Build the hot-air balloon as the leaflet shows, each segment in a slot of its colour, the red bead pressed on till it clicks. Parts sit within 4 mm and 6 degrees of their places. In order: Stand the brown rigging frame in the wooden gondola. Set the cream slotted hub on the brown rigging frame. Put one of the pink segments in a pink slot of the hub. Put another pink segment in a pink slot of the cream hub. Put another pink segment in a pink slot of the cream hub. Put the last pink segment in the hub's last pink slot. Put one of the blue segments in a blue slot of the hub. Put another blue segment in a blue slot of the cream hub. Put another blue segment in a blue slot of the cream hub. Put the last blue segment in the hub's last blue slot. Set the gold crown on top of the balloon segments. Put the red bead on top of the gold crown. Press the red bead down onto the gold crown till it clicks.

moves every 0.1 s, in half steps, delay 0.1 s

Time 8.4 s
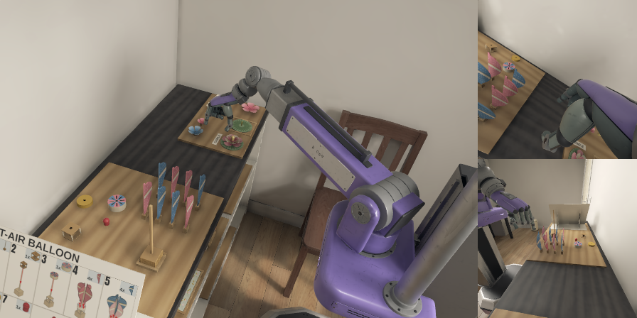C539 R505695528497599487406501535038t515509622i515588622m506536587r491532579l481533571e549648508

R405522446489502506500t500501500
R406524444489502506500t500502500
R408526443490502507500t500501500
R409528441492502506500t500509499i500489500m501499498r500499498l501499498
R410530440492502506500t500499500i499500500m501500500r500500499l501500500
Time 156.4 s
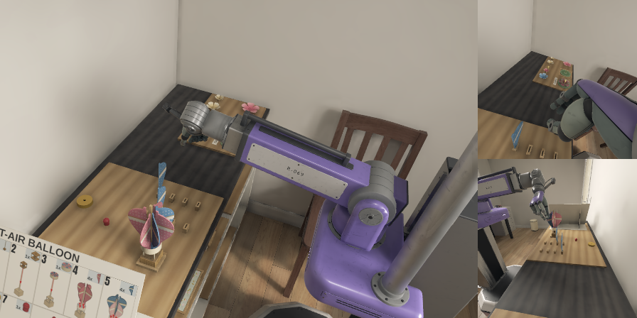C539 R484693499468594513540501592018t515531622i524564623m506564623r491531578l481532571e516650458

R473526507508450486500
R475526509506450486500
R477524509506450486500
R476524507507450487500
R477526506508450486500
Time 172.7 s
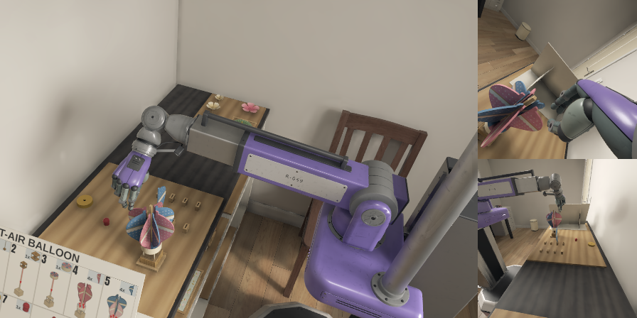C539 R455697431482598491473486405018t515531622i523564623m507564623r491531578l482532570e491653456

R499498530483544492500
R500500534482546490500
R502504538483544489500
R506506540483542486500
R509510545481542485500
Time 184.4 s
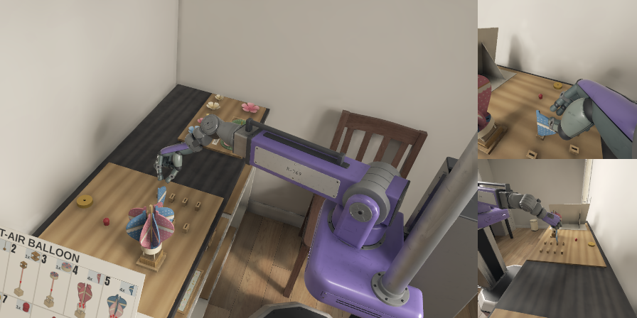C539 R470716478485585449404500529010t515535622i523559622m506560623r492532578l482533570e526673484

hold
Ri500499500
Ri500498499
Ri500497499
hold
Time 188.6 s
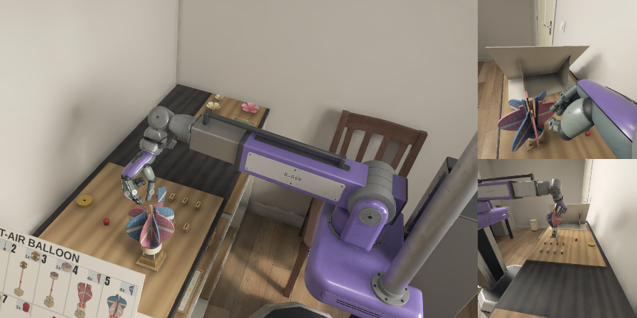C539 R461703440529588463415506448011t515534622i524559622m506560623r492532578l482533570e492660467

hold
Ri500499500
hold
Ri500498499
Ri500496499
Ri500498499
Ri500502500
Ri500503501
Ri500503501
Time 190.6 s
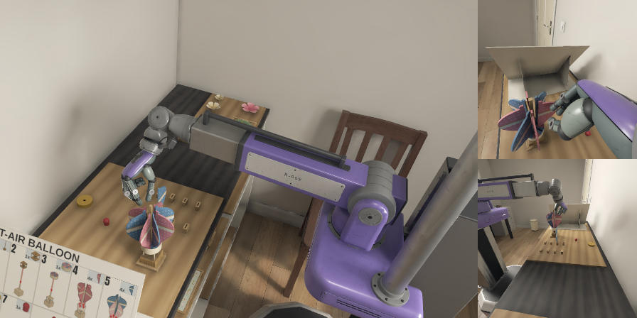C539 R461703440529588463415506448011t515534622i524560622m506560623r492532578l482533570e492660467

Ri500496499
Ri500497499
Ri500496499
Rt500504499i500499500m500499500r500499499
Rt500500501i500502500m500501500
Rt500503501i500499500m500497501
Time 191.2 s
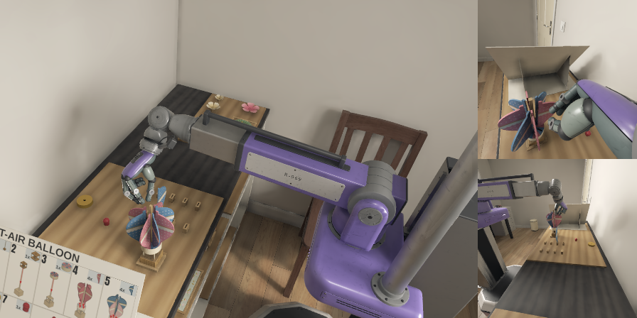C539 R461703440529588463415506448006t515536621i524553621m506560623r492531578l482533570e492660467

Rt500504500m500496500
Rt500506500m500495500
R500492503t500506500m500494500
R494476509
R493468521500504500500t500497500i500506502m500503500
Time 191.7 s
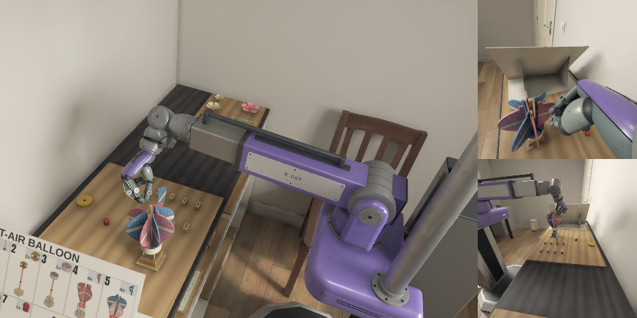C539 R460702440529588463415506448000t515541622i524552620m506554623r492531578l482533570e492659467

R500480537497514500500t500492500i500509502m500508500
R510498552496526501500t500489500i500511502m500511500
R520520568497538503500t500491500i500508501m500509500
R527534578497546503500
R530540583497548503500i500502500
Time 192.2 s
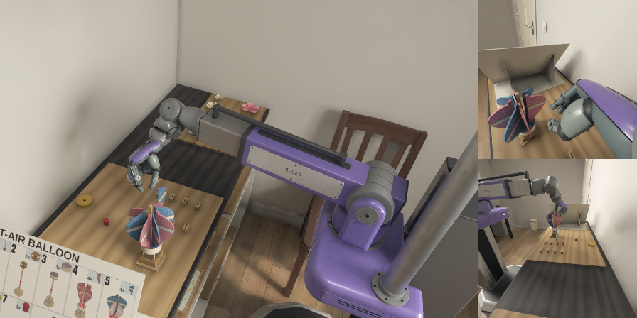C539 R462702452519588456406504467018t515531622i524564623m506564623r492531578l482533570e498658475

R532540585497548503500
R532540582497548503500
R532542582497548503500
R532542582496546501500
R527538575497542503500
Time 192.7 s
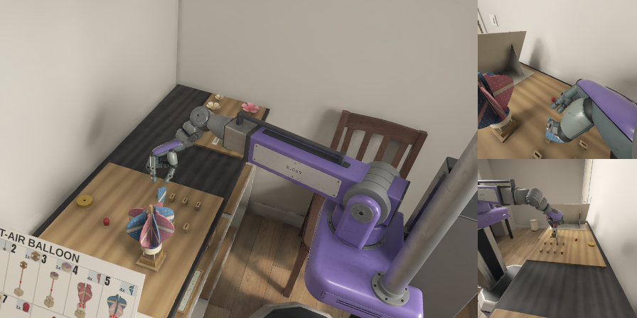C539 R469713473496586449400502510020t515530622i524565623m506566623r492531578l482533570e518668485

R520528554499534501500
R512516531500522500500
R506508514500512500500
hold
hold
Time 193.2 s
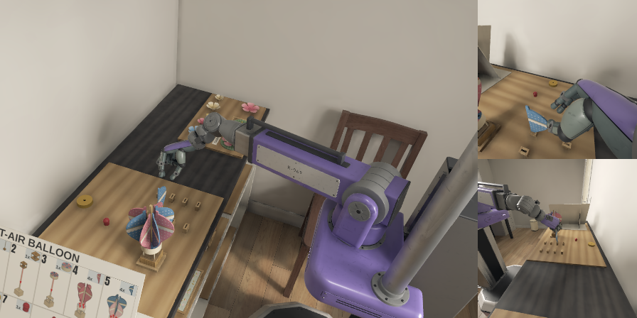C539 R472718484484585449405501531020t515530622i524565623m506566623r492531578l482533570e527674488

R501498499
hold
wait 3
R499512490t500503500i500497500m500497500
R496526482t500505498m500497499l501500500
R496536476501500501500t500502500i500498500m500498500l500500501
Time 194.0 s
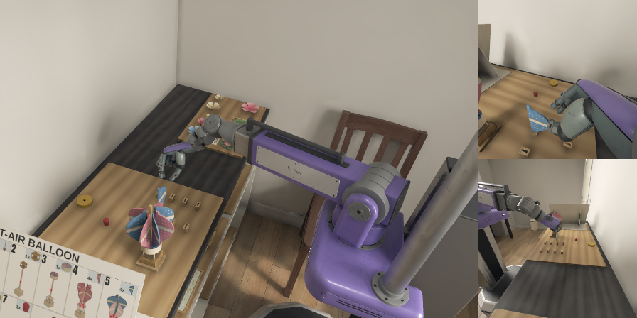C539 R471720482484585449405501531018t515531622i524564623m506564623r492531578l482533570e527675488

R497536477m500499500
R497532480l500500501
R496526484
R497514492
hold
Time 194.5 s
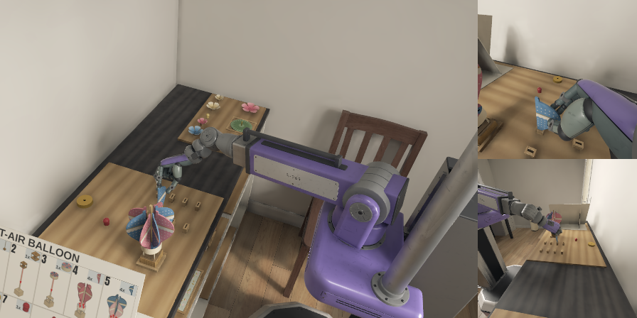C539 R470728477484585450405500531015t515532622i524563623m506563623r492531578l481532571e526682483

hold
Rt500504500i500496499m500496500
Rt500506500i500494499m500495500
Ri500496499m500495500
Rt500505500i500499500m500495500
Rt500505500i500498500m500495500
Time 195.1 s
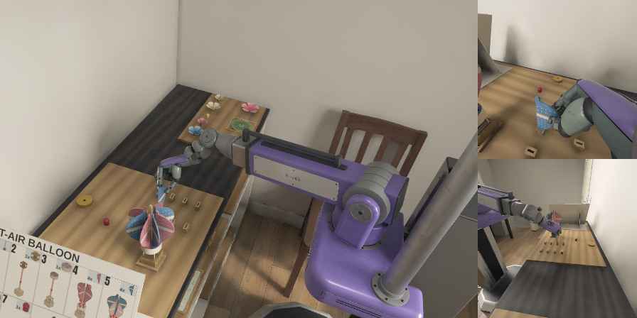C539 R470728477484585450405500531005t515537622i524558622m506558623r492531578l482532571e526683483

Rt500505500i500495499m500495500
Rt500500499m500499500
Rt500502499i500499500m500498499
Rt501508497i499499500m500496498r500500499l501500499
Rt501513495i499498499m500494497r500499496l501499496
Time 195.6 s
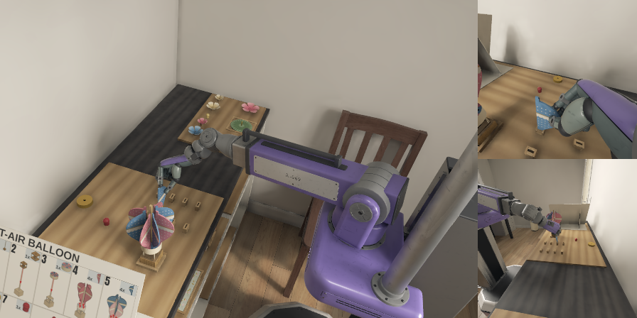C539 R470728477484585450405500531001t515539622i524555621m506555623r492531578l482532570e526683483

Rt501514495i499496499m499493497l502499496
Ri499495499r500499496l502499496
Rr500499496l502500496
Rr500499496l501499496
Rr500499496l501499496
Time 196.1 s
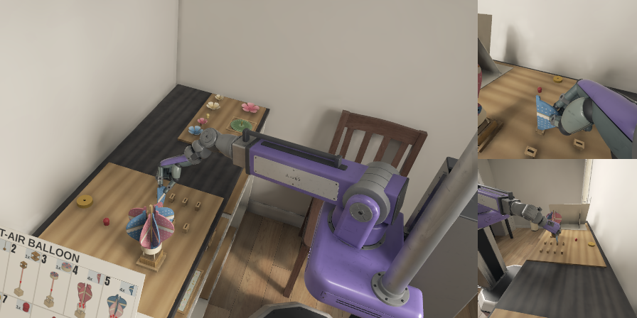C539 R470728477484585450405500531000t515541622i524555621m506554623r492530573l483531564e526683483

Rr500499496l501499496
Rr500499496
R503492500r500499496l500500498
R501478501r500499496l500500498
R501466501
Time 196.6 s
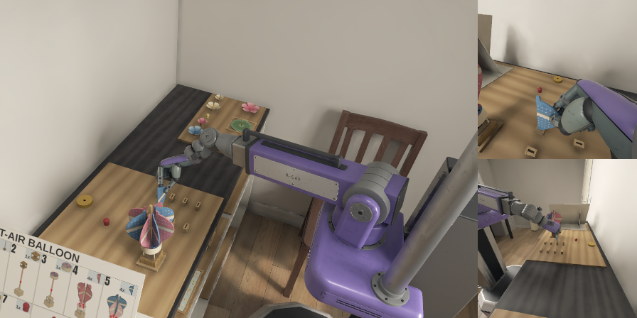C539 R470727477484585450405500531000t515541622i524555621m506554623r492528568l484530559e526682483

R501458501
R501456501r500501498l500501499
R501460501
R501470501
R503484500r499501498
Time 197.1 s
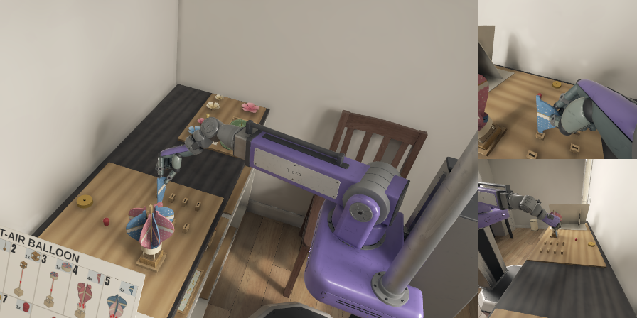C539 R470717477484585450405500531000t515541622i524555621m506554623r492528565l483531557e526674483

hold
hold
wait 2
R496494490500488500500
R491488477500478500500
R486478458500466500500
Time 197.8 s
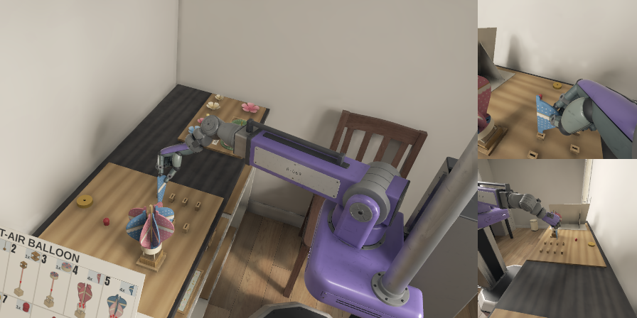C539 R470716477485585450404500529000t515541622i524555621m506554623r492529564l483531556e525673483

R481468442501460501500
R478462434501456501500
R477462432501454501500
R477464429500452503500
R477466427499452501500
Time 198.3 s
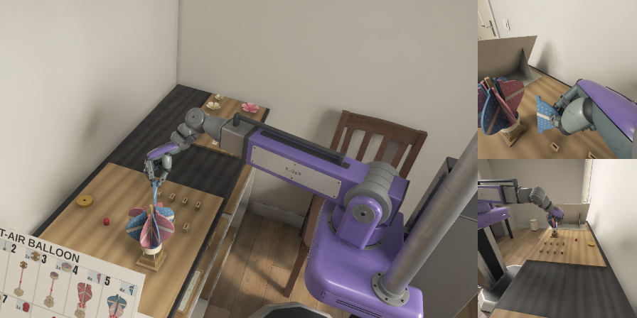C539 R465709462503586449400500494000t515541622i524555621m506554623r492529564l483531556e513666480

R478470428499454501500
R478474431499456501500
R488484446499464501500
R497492460500474500500
R505502472500486500500
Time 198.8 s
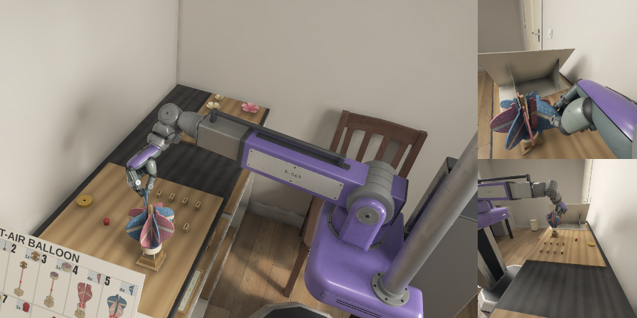C539 R460702445521586454410499456000t515541622i524555621m506554623r492529564l483531556e496661473

R511508477
R510506487
R506502497499500501500
hold
hold
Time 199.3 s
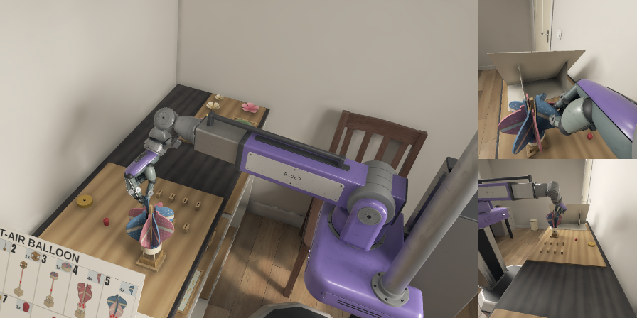C539 R461703440524586456413498450000t515541622i524555621m506554623r492529564l483531556e496662470

R503498500
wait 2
R504500501
R504502501
R503506500
R501506501
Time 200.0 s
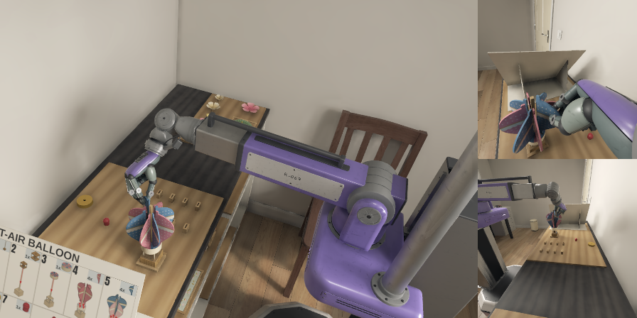C539 R462704440524586455413498450000t515541622i524555621m506554623r492529564l483531556e496663470

R501506501
R501504501
hold
hold
hold
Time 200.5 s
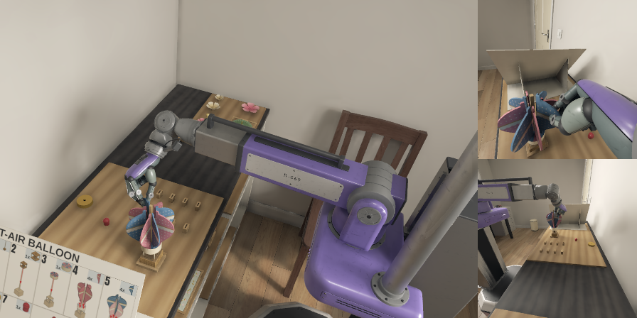C539 R462706440524586455413498450000t515541622i524555621m506554623r492529564l483531556e496664470

hold
Rt501512495m500492496r500500498
R503498503
hold
hold
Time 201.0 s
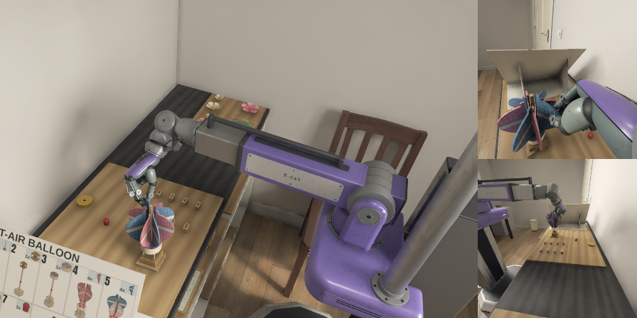C539 R462705440524586455413498450000t515541622i524555621m507554623r492529564l483531556e496664470

hold
hold
hold
hold
R503510500
R503520500
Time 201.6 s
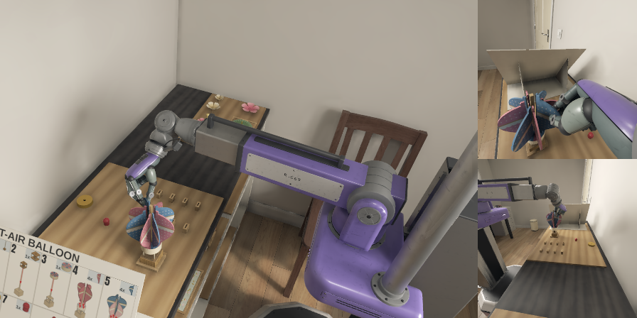C539 R462705440524586455413498450000t515541622i524555621m507554623r492529564l483531556e496664470

R504522501500504500500
R506516503500510500500
R509508506501512501500
R509502506501512501500
hold
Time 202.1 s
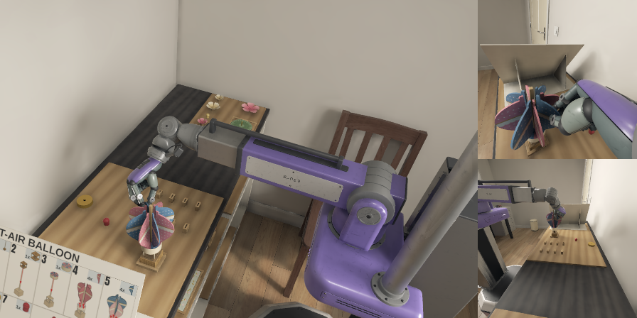C539 R463710440521586454411498455000t515541622i524555621m507554623r492529564l483531556e499668469

R501500499500500500500
R497500497500492500500
R496498499500488500500t501509496i499497499m499494497r500500499
Rt500503499i500499500m500498499
Rt500499500i500501500m500501500r499500500
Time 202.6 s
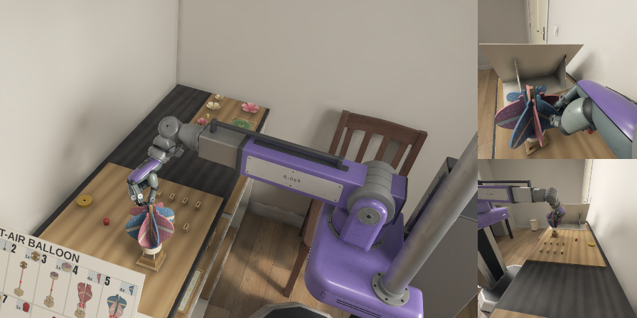C539 R462710440522587455411498454000t515541622i524555621m507554623r492529564l483531556e498668470

R501500499r499500500
Ri500501500m500501500r500500499
Rt500499500i500501500m500501500r500500499
Rt500497500i500503501m500503500
Rt500493499i500506501m500506499r500500503l500499504
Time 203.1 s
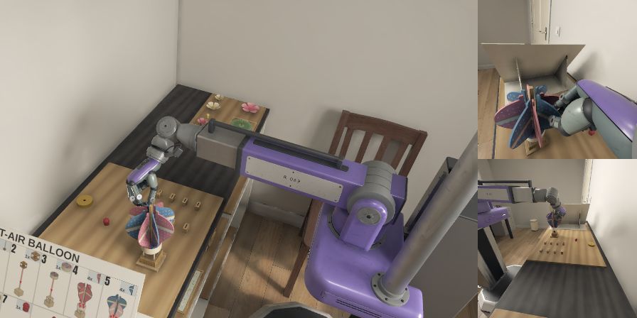C539 R462710440522587455412498453003t515538622i524556622m507556623r492529564l483531556e497668470

Rt500495500i500505501m500505500l500500505
Rt500497500r500501509l500501509
Rl500501506
Rm499501500l500500506
Rr500501503l500500505
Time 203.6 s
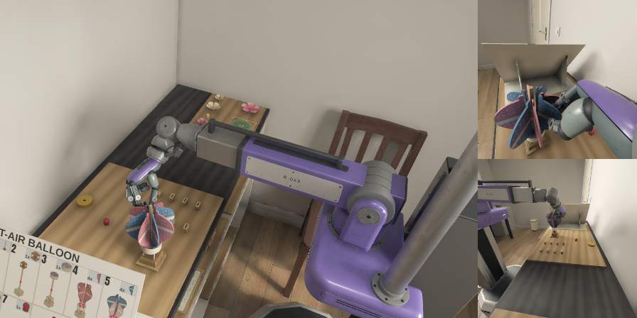C539 R462710440522587455412498453013t515533622i524562623m507561623r492530574l482531565e497668470

Rr500501503l500501506
Rl500502504
Rr499501502l500501502
R499498499l500501501
R494498497
R493498496
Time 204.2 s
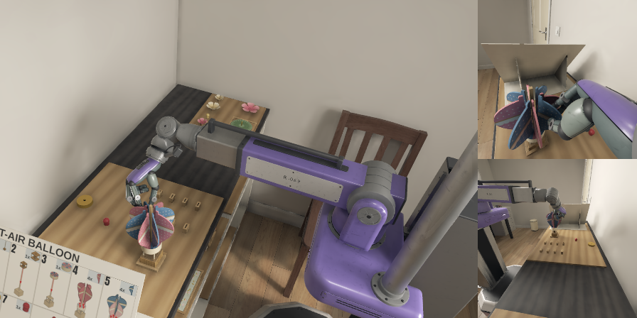C539 R462710440522587455412498453014t515533622i524562623m506562623r491531578l482532570e497668469

R493498496
R493498496
R494498497
R496498499
hold
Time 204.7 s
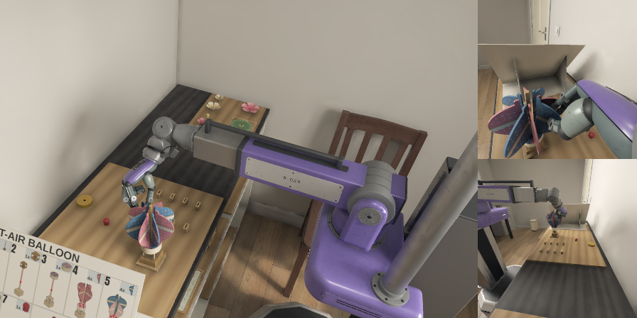C539 R459710439522587455412498453014t515533622i524562623m506562623r491531578l481532570e495668469

hold
Rt500501500
R504498501t500501499
R510498504
R516498507
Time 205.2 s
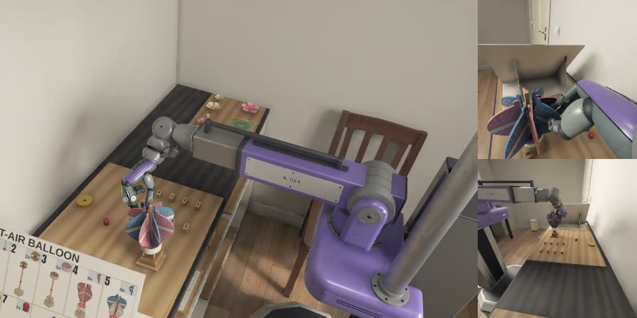C539 R459710439522587455412498453013t515533622i524562623m506562623r491531578l481532570e495668469

R518498510
R517496511
R506484514t500500501
R493470518
R479466527
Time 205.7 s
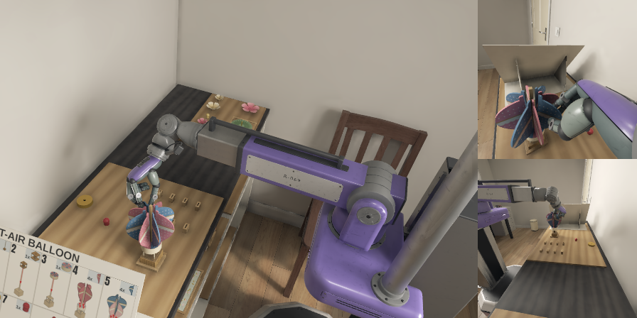C539 R462708442522587455412498453013t515534622i524562623m506562623r491531578l481532570e498667470

R469476534503502500500t500498500i500502500m500502500
R447506543509506503500t500494500i500505500m500505500
R431538547513510504500t500491500i500509500m500508500
R420554550517512506500t500489500i500511500m500510500
R417558550520516506500t500489500i500511500m500511500
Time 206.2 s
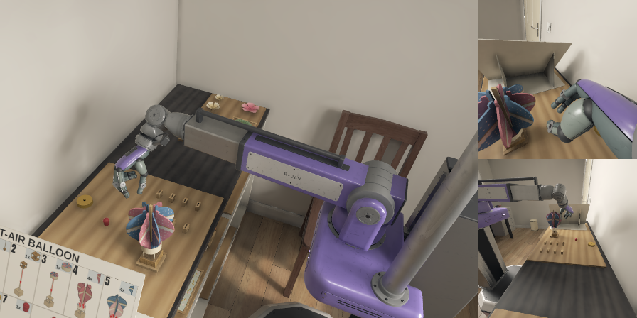C539 R449710452519590460410500457026t515527622i524568623m506568623r491531578l481532570e488665477

R417558550524518507500t500488500i500511500m500511500
R420558550526520508500t500488500i500511500m500511500
R420558550528522508500t500488500i500511500m500511500
R421558549530522510500t500490500i500510500m500510500
R418556549530522510500i500506500
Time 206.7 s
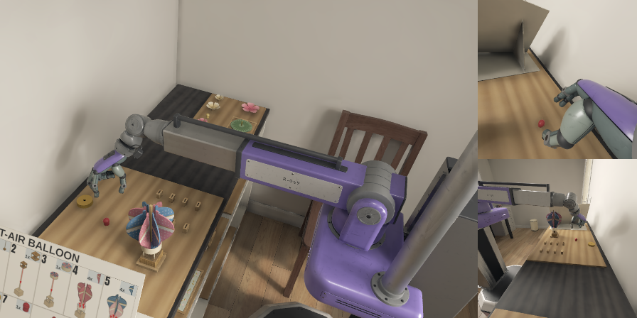C539 R427725466509597477404503473061t515510622i524586623m506585623r491531578l481532570e473674479

R418556549526520508500
R420558550523516508500
R425554547520514508500
R441544537516512504500
R458528526511508503500
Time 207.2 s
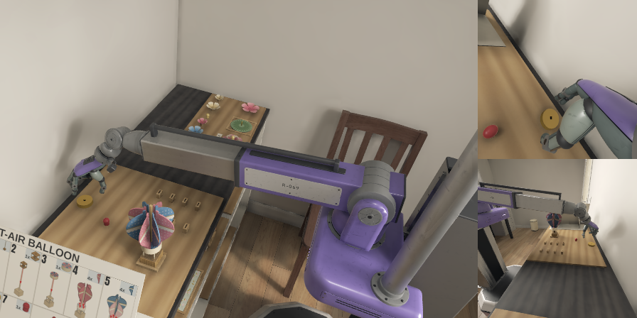C539 R406740479501600496401501488070t515505622i524590623m506590623r491531578l481532570e457685480

R479512513507504504500
hold
hold
hold
R503514500t500503500i500497501m500497500
